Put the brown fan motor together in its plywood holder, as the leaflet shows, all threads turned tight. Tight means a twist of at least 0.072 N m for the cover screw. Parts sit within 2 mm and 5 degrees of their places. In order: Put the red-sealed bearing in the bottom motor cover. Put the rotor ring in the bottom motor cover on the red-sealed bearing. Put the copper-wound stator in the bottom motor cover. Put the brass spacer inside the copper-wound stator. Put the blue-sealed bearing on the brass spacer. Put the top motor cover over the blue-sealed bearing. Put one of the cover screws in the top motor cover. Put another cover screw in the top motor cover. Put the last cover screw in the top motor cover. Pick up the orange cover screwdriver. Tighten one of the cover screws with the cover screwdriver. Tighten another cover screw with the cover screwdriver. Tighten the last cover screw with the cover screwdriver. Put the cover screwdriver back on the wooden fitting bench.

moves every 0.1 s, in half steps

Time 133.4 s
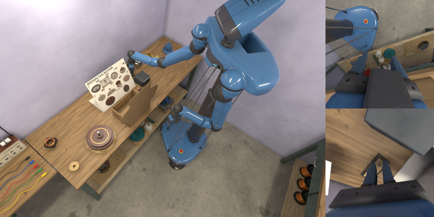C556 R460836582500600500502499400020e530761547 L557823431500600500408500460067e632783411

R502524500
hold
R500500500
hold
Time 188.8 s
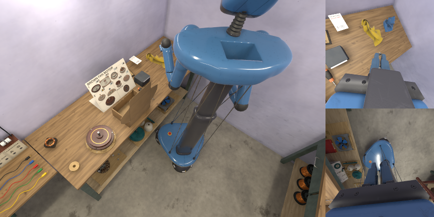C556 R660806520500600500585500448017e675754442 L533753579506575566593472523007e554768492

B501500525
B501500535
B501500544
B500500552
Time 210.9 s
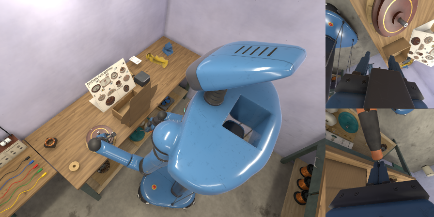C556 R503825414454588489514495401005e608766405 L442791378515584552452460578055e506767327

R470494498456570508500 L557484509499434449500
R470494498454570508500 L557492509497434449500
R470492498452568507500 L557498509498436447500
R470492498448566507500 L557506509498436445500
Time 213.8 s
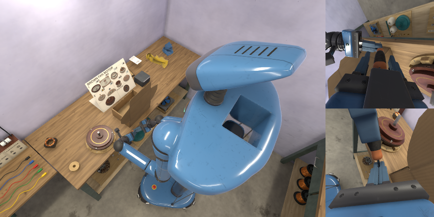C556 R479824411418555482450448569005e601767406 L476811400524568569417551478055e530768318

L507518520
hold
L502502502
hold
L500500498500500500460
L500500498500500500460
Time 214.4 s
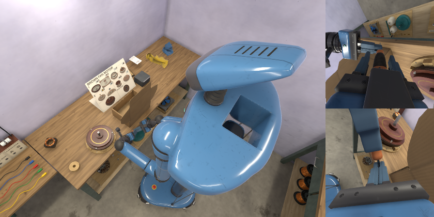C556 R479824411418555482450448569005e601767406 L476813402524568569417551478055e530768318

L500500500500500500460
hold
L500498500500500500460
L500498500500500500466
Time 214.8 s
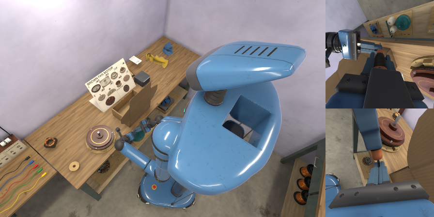C556 R478824411418555482450448569005e601767406 L476813402523568569417551478030e530768318

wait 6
R500500500500500500525
hold
hold
hold
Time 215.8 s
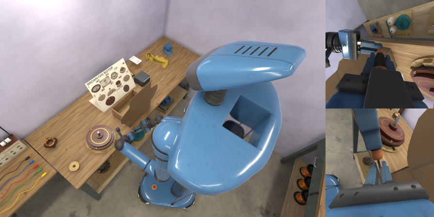C556 R479824411418555482450448569022e601767406 L476813402524568569417551478030e529768318

hold
hold
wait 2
R524482504
R549468509
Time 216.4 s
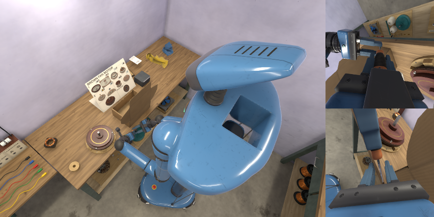C556 R480822412418555482450448569030e603767405 L476813402524568569417551478030e529768318

R566464518 L502500498
R572466528
R575474536
R571484544 L498494498
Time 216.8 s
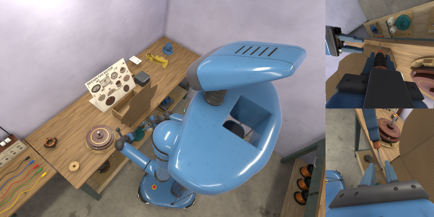C556 R496815418418555482450448569030e614763397 L477813402524568569417551478030e530768318

R561490544 L485472481497496506500
R550494538 L472446464494490511500
R530498522 L460428452491486515500
R511500506 L453422446487486516500
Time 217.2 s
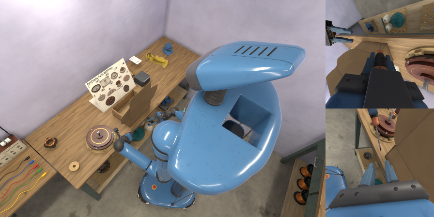C556 R507813425418555482450448569030e614761386 L471803395514572567415544471030e533768317

L443426447483484517500
L430432448479482516500
L417444452473480511500
L406458458470478509500
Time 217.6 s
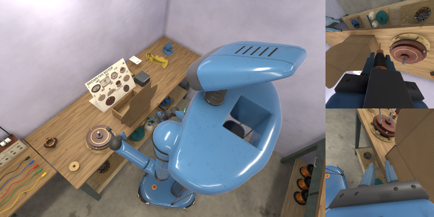C556 R507813425418555482450448569030e614761386 L457788383497583556416528454030e526768320

L397474464467478504500
L393488472464478499500
L392500478460478495500
L395510485459478492500
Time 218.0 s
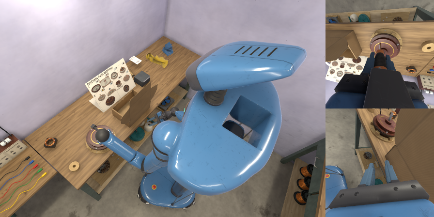C556 R507814425418555482450448569030e614761386 L434786376491595531425514435030e505766330

L404514490463482491500
L418516493467484490500
L438512495473488491500
L456508498481492494500
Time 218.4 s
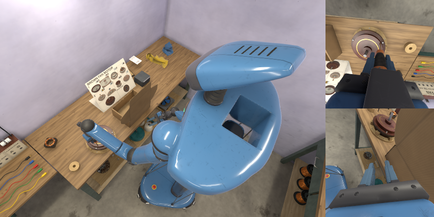C556 R507814425418555482450448569030e614761386 L416789375497600505434502425030e486759339

L478502500
hold
hold
hold
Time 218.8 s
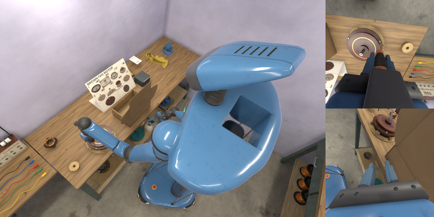C556 R507814425418555482450448569030e614761386 L413790374497600502435499424030e483757341

L500500500
hold
L500500500498500500500
hold
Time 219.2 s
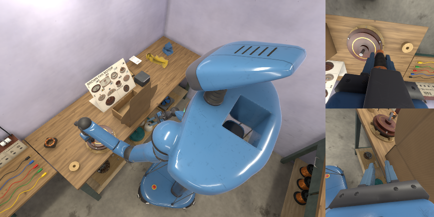C556 R507814425418555482450448569030e614761386 L413790374497600501435499424030e483757341

L500498500
hold
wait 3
R502500502
hold
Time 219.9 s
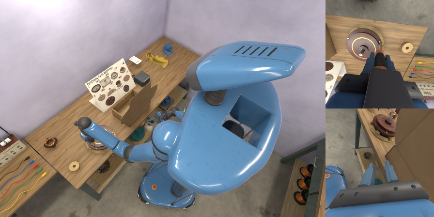C556 R507814426418555482450448569030e614761386 L413790374497600501435499424030e483757341

R500500500
hold
hold
L500514502
L499528504502502500500
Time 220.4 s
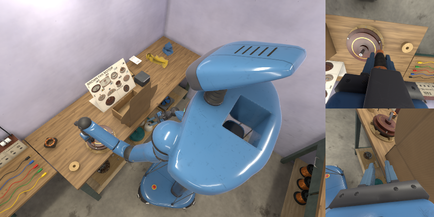C556 R507814426418555482450448569030e614761386 L413791375497600501435499424030e483757341

L500526502
L500516500
L500512500
L500510500500508500500
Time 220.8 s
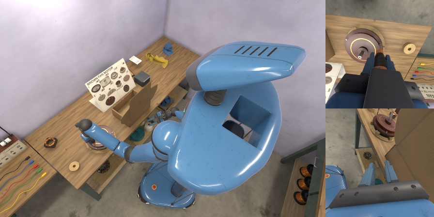C556 R507814426418555482450448569030e614761386 L413796375497600502435499424030e484758341

L500506500498548502500
L502506498498592502500
L500506498498614502500
L500506498496618501500
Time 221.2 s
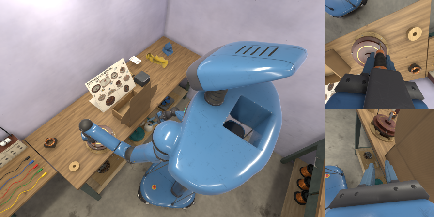C556 R507814426418555482450448569030e614761386 L413796375497600502404498473030e485758340

L500506498496616501500
L500504498496616501500
L500504498496618501500
L500504498496618501500
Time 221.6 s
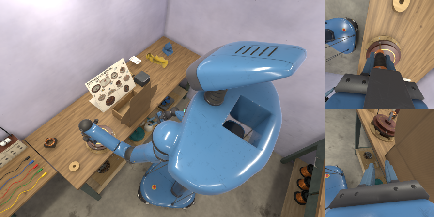C556 R507814426418555482450448569030e614761386 L413796375497600502418497557030e485758340

L498504498498616502500
R500500500 L498504498498616502500
L498504500496618501500
L498504500495618503500
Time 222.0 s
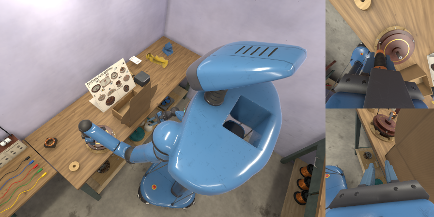C556 R507814425418555482450448569030e614761386 L413796374498600502492498600030e484758340

L500504500497618504500
L498504500497616504500
L498504500496616501500
L498504502496618501500
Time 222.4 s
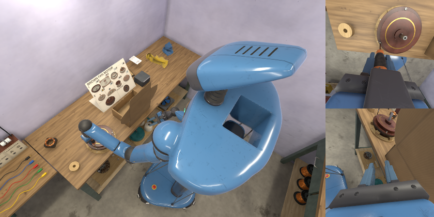C556 R507814425418555482450448569030e614761386 L413796374498600502572501569030e484757340

L500504500498618502500
L500504500498618502500
L500504502498618502500
L500504502498616502500
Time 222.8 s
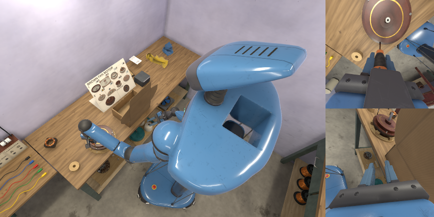C556 R507814426418555482450448569030e614761386 L413796375498600501599503487030e484757340

L500504502498616502500
L500504502498618502500
L500504502498618502500
L502504500498618502500
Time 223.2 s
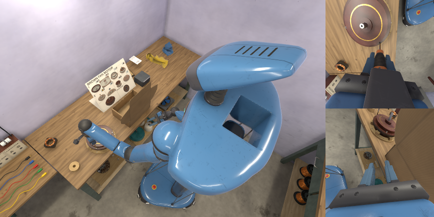C556 R507814426418555482450448569030e614761386 L413796375498600501553502415030e484757341

L502504500498618502500
L502504500498608502500
L500504500498568502500
L500504500500524500500
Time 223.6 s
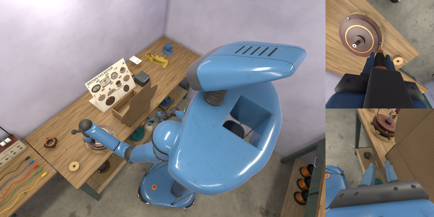C556 R507814426418555482450448569030e614761386 L413796375497600501483501401030e484757341

hold
hold
L500494500500492500500
L500486500500476500500
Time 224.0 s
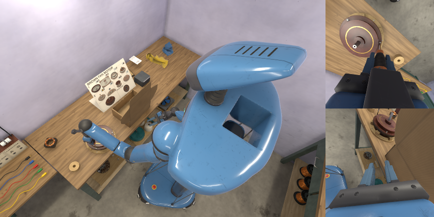C556 R507814426418555482450448569030e614761386 L413796375497600502484501401030e484758341

L500488500502440498500
L500494500502404498500
L500498498502388498500
L500498500502386498500
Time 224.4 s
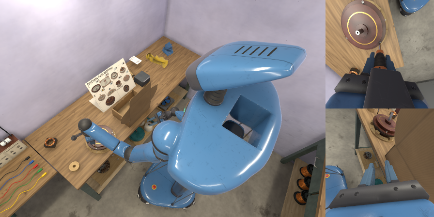C556 R507814426418555482450448569030e614761386 L413794375497600501545503411030e484757341

L500498500504386499500
L500498500504386499500
L500500498503386496500
L500500498503386496500
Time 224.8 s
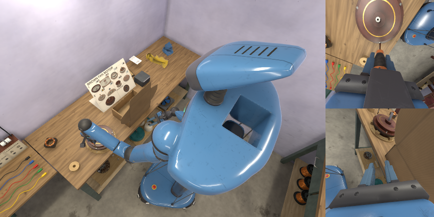C556 R507814426418555482450448569030e614761386 L413794375497600502597503477030e484757341

L500498498502386498500
L500498498502386498500
L502500500504386499500
L502500500504386499500
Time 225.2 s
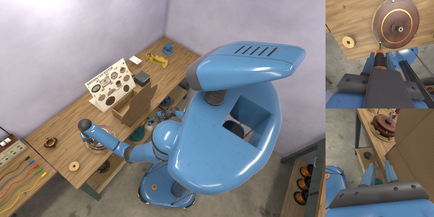C556 R507814426418555482450448569030e614761386 L413794374497600502580501560030e484757341

L500498500502384498500
L500498500503386496500
L502500500504386499500
L502500498504386499500
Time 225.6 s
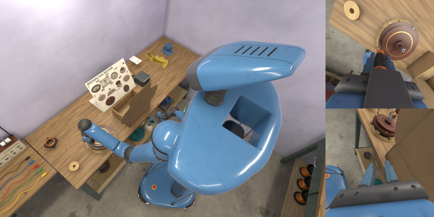C556 R507814426418555482450448569030e614761386 L413794374497600502506499600030e484757340

L502498500502386498500
L502498500502384498500
L502498500504386499500
L500500500504386499500
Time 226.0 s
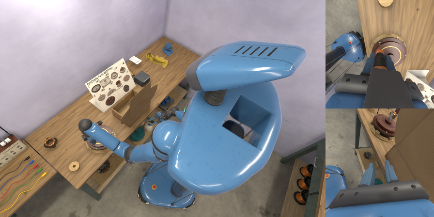C556 R507814426418555482450448569030e614761386 L413794375497600502427497569030e484758340

L500500500502386498500
L500500500502394498500
L500508502502434498500
L500516500502484500500
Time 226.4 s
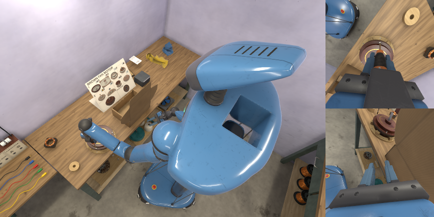C556 R507814426418555482450448569030e614761386 L413795375497600502400497504030e484757341

L500512500500544502500
L500506498498592502500
L500506498496614501500
L500506498496618501500
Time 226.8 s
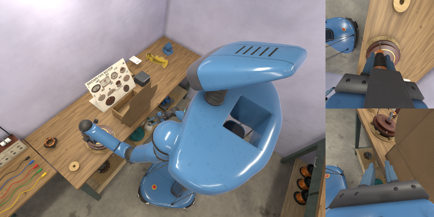C556 R507814426418555482450448569030e614761386 L413796375497600502417496556030e485758340

L500506498496618501500
L498506498496620501500
L498506498496620501500
L498506498495618503500
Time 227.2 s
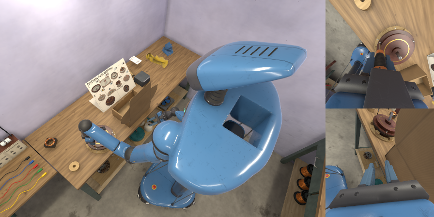C556 R507814426418555482450448569030e614761386 L413796375498600502492498600030e484758340

L498506498495618503500
L498506500495618503500
L498506500495618503500
L498506500495618503500
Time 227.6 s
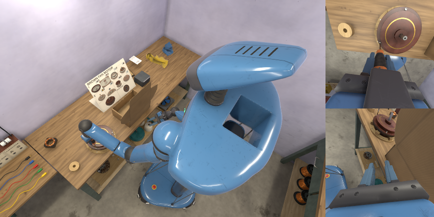C556 R507814426418555482450448569030e614761386 L413796374497600502572501570030e484758340

L498506500498620502500
L498506500498620502500
L500506500497618504500
L500506502495618503500
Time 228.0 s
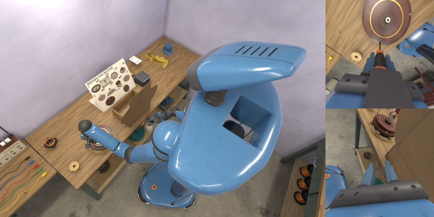C556 R507814425418555482450448569030e614761386 L413796374498600502599503488030e484758340

L500506502495618503500
L500506500498618502500
L500506500498620502500
L500506500498620502500
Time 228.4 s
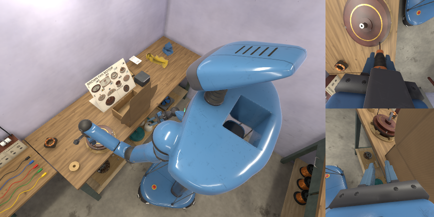C556 R507814426418555482450448569030e614761386 L413796375497600502553503415030e484757340

L500506500498618502500
L500506500498610502500
L500506502498570502500
hold
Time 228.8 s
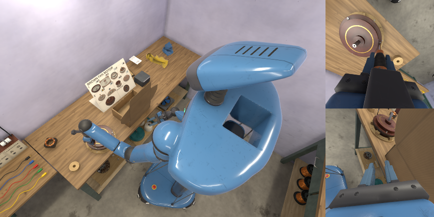C556 R507814426418555482450448569030e614761386 L413796375497600501483501401030e484757341

L500506500
hold
hold
L500496500500494500500
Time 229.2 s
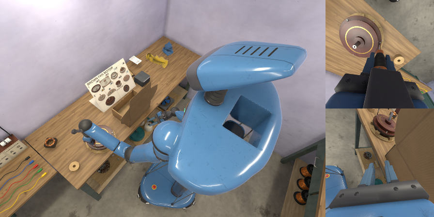C556 R507814426418555482450448569030e614761386 L413796375497600501482501402030e484757341

L500488500500478500500
L500488500502440498500
L500494500502404498500
L500496498502390498500
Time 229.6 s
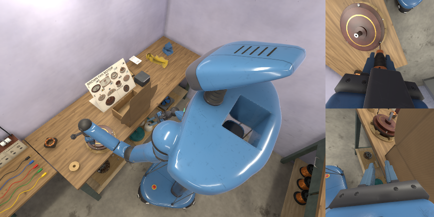C556 R507814426418555482450448569030e614761386 L413795375497600501535502406030e484757341

L500498498502386498500
L498500500504386499500
L498500500504386499500
L500498498502386498500
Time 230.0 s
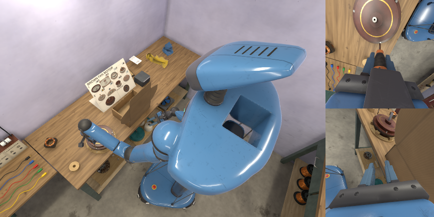C556 R507814426418555482450448569030e614761386 L413795375497600502594503466030e484757341

L500498498503386496500
L502500500503386496500
L502500500502384498500
L502498500502386498500
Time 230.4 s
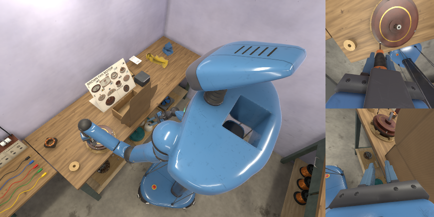C556 R507814426418555482450448569030e614761386 L413795374497600501586502551030e484757341

L500498498504386499500
L500498498504386499500
L502500500502386498500
L502500500502384498500
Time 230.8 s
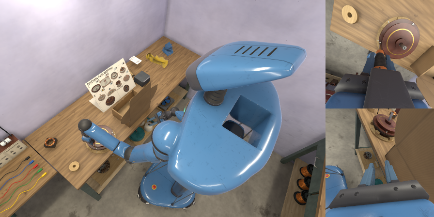C556 R507814426418555482450448569030e614761386 L413795374497600501517499599030e484757340

L502498500504384499500
L502498500504386499500
L500500500502386498500
L500500500502386498500
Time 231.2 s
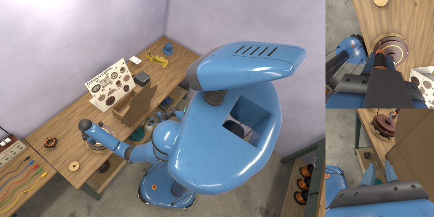C556 R507814426418555482450448569030e614761386 L413795374497600501435497576030e484757340

L500498500504386499500
L502498500504386499500
L502500500502394498500
L500510500502434498500
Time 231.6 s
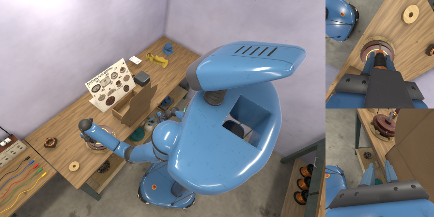C556 R507814426418555482450448569030e614761386 L413795375497600501400497507030e484758340

L500516500502484500500
L500512500500544502500
L502506500496592501500
L500506498496614501500
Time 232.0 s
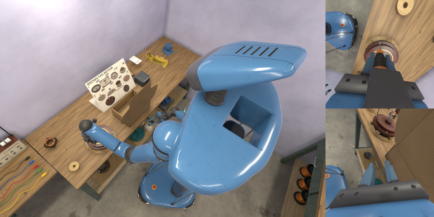C556 R507814425418555482450448569030e614761386 L413796375497600502412496547030e485758340

L500506498496618501500
L500506498496618501500
L500506498496620501500
L498506498496620501500
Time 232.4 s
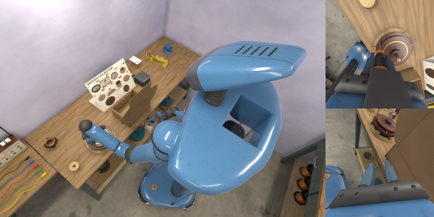C556 R507814426418555482450448569030e614761386 L413796375497600502481497598030e485758340

L498506498496618501500
L498506498496618501500
L498506498495618503500
L498506500495618503500
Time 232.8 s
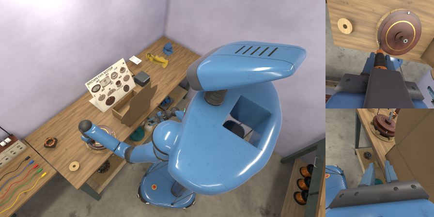C556 R507814426418555482450448569030e614761386 L413796374497600502564500577030e484758340

L498506500495618503500
L498508500495620503500
L498508500495620503500
L498508500495618503500
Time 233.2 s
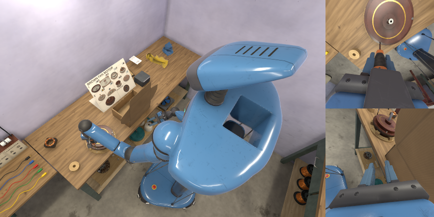C556 R507814426418555482450448569030e614761386 L413796375498600502600502499030e484757340

L498508500497618504500
L498508500497618504500
L498508500495618503500
L498508502495620503500
